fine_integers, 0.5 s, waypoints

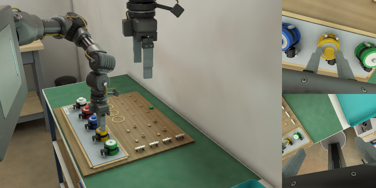R 456 -30 1308, 0 0 -100, 0 -100 0, 110. L 357 375 905, -1 -1 -100, 25 -97 1, 33. Base. Camera 317 -689 1539, 18 89 -42, 98 -21 -1
45592,-3047,130837,31414,-7,-3,11000,35702,37486,90481,31077,4001,-141,3270,0,0,0

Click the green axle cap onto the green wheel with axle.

45583,-3041,130829,31415,-6,-2,11000,40165,41245,92041,31188,3986,1233,3270,-14,1,4
